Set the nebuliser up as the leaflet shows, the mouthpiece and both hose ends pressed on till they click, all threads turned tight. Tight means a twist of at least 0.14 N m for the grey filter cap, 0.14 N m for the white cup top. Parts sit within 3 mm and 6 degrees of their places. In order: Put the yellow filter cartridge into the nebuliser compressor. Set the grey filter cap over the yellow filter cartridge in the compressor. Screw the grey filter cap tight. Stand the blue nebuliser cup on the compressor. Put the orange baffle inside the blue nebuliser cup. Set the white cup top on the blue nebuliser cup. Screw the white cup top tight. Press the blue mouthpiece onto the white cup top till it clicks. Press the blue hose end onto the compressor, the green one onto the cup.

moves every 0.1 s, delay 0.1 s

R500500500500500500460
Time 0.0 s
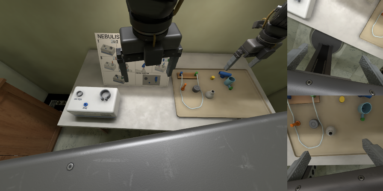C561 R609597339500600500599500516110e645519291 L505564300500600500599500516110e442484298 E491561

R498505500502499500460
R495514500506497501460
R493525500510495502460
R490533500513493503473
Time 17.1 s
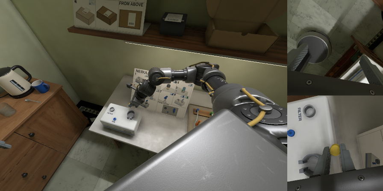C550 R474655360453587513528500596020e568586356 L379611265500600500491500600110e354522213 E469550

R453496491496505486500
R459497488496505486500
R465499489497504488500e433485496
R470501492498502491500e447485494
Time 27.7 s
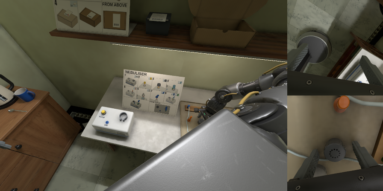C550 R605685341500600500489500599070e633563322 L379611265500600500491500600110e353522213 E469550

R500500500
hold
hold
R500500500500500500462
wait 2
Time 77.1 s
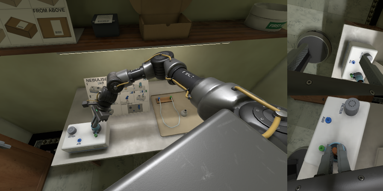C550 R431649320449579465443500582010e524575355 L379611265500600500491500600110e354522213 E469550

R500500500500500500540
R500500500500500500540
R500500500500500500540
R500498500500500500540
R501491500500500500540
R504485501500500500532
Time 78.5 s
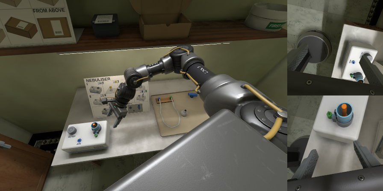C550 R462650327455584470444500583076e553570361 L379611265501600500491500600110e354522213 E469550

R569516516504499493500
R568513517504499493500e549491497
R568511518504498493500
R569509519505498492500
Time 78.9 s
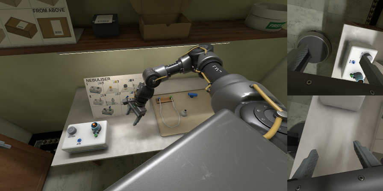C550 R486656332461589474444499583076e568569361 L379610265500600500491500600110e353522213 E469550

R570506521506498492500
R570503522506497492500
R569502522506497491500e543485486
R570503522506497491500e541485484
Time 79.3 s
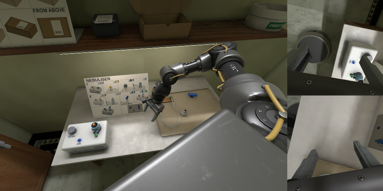C550 R513658340471594480441499581076e588565356 L379611265501600500491500600110e354522213 E469550

R569504522507497491500e539488482
R567506521507497491500e538492480
R566507520506498491500e534494480
R562509518506498492500e531495480
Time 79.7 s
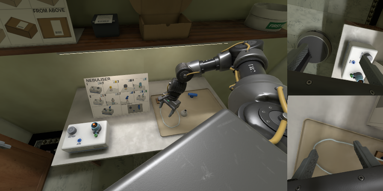C550 R541660349483598488438499578076e604560349 L379611265501600500491500600110e354522213 E469550

R556510516506498493500
R550511514505499494500
R543511512504499494500
R537511510504499495500
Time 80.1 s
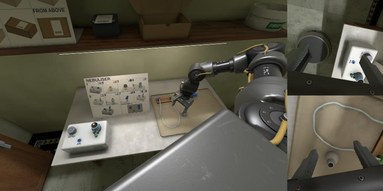C550 R565664356493600495436499577076e617559340 L379610265500600500491500600110e353522213 E469550

R531512509504499496500
R525513507503500497500
R517513504
R510512503501500499500
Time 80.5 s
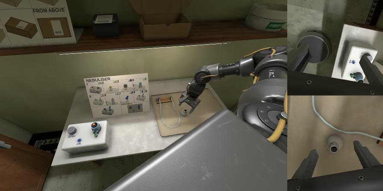C550 R577669359499600499435500576076e620560337 L379611265500600500491500600110e353522213 E469550

hold
hold
R499500500
hold
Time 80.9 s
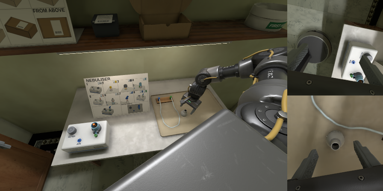C550 R579671359499600500435500576076e620561337 L379611265500600500491500600110e354522213 E469550

hold
R500508500
R500516500
R501522500
R500523501
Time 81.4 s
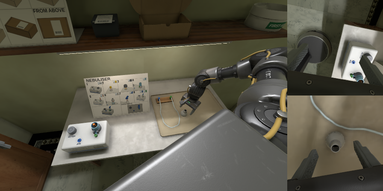C550 R579675359499600500435500576076e618563339 L379611265500600500491500600110e354522213 E469550

R500522500
R500519500e490507507
R500514500
R500510501
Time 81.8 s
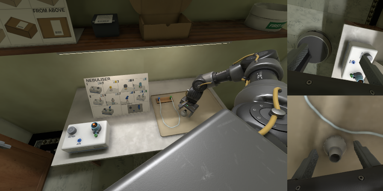C550 R579684359499600500435500576076e614567341 L379611265500600500491500600110e353522213 E469550

R500506499
hold
hold
R500500500
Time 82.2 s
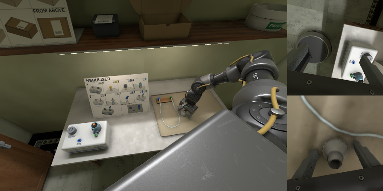C550 R579686359499600500435500576076e613567342 L379611265500600500491500600110e353522213 E469550

hold
R500500500500500500464
hold
hold
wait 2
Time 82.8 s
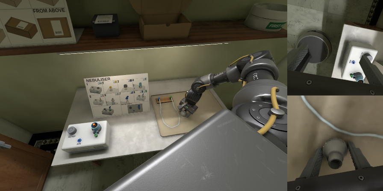C550 R579686359499600500435500576048e613567342 L379611265500600500491500600110e354522213 E469550

hold
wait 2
R500491500
R500482500500500499500
R498472500500498499500
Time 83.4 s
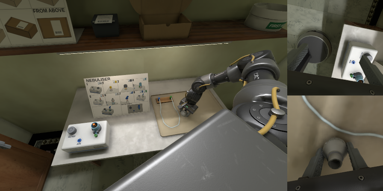C550 R579683359499600500435500576048e615566341 L379611265500600500491500600110e354522213 E469550

R494467498500495499500
R480466495499486500500
R465469492499476500500
R452474489500466500500
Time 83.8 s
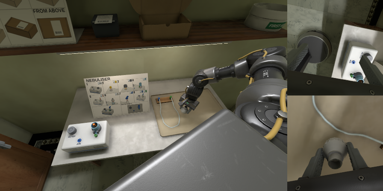C550 R572670358500600500423500564048e615561341 L378611265500600500491500600110e353522213 E469550

R445476487500460500500e466494525
R441477486500457500500e459491529
R442476487500457500500
R443472488499457500500
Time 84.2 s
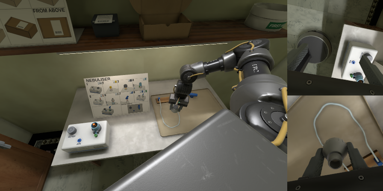C550 R550661353500600500401500512048e601558351 L379611265500600500491500600110e354522213 E469550

R445469488499458500500
R445465490500457500500
R447464490500457500500e445475517
R447461491500457500500
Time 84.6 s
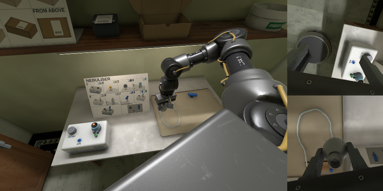C550 R531649349500600500408500461048e586554358 L379611265500600500491500600110e353522213 E469550

R447460491499457499500
R445463489499458499500
R441468488500458500500
R438477485500458500500e435478498
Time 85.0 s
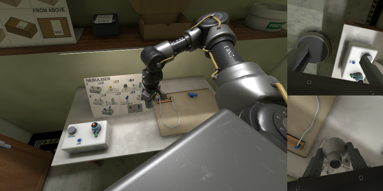C550 R506633345501600500451500413048e558540362 L379610265500600500491500600110e354522213 E469550

R435485483500460500500e429473491
R434494481500463500500e429481487
R434501480500465501500e432492483
R436508478499469501500
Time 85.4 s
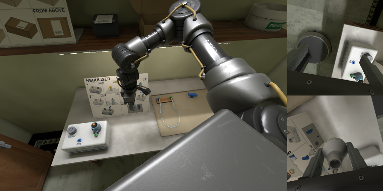C550 R481630338501600500502500400048e530533358 L379611265500600500491500600110e354522213 E469550

R438513479500472501500
R441516479500474501500
R445517480500476501500
R451516482500479501500
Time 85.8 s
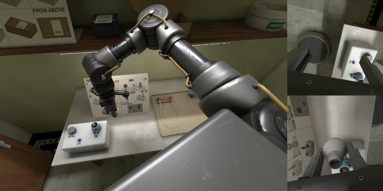C550 R457635330501600500538500407048e507537349 L379610265500600500491500600110e354522213 E469550

R456515483500482501500
R462513486500484502500
R466512488500486501500
R472510490500488501500
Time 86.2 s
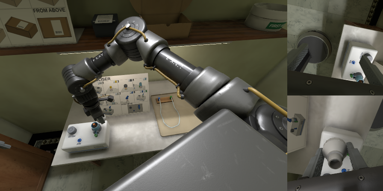C550 R441641324500600500558500419048e493542339 L379610265500600500491500600110e354522213 E469550

R476509491500490501500
R482508494500492501500
R487506495500495500500
R493503497500497500500
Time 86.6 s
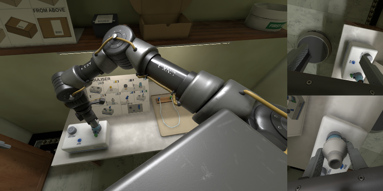C550 R433644321500600499567500426048e487544334 L379611265500600500491500600110e354522213 E469550

hold
hold
hold
hold
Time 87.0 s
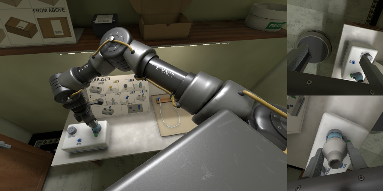C550 R432644321500600500568500427048e485545332 L379610265500600500491500600110e354522213 E469550

R500500500
R500502500
R500503501
R500505501
R500505500
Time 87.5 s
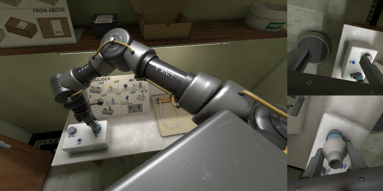C550 R432645321500600500568500427048e485546332 L379610265500600500491500600110e354522213 E469550

R500506500
R500506500
R501506500
R501506500
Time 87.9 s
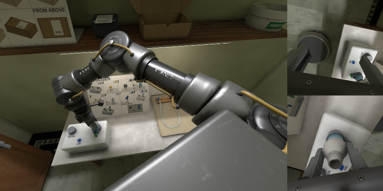C550 R432648321500600500568500427048e485548332 L379610265500600500491500600110e354522213 E469550

R501506500
R500506500
R500505500
R500505500
